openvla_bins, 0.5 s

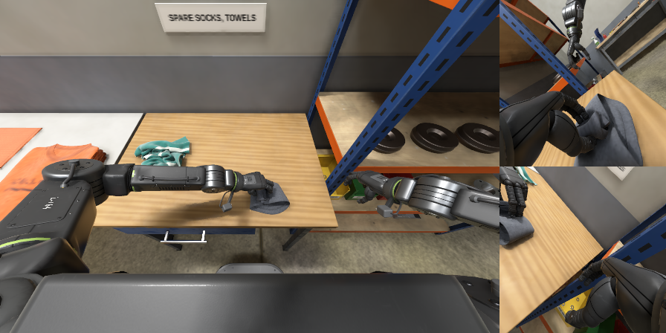R 330 79 527, -1 53 85, -26 -82 51, 50, tips 12 8 104, 20 71 105, 6 71 105, -9 34 56, -18 33 50. L 48 93 599, 36 46 81, -91 37 19, 29, tips 13 -19 104, 20 -60 105, 5 -60 105, -8 -34 53, -18 -34 47. Base. Head 0 55. Camera 1406, 0 -57 -82

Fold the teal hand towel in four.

128 128 128 128 128 128 159 128 128 128 128 128 128 128 128 128 128 128 128 128 128 128 105 131 115 116 91 156 112 128 131 128 128 125 128 128 126 128 128 128 130 128 129 130 128 128 128 128 128
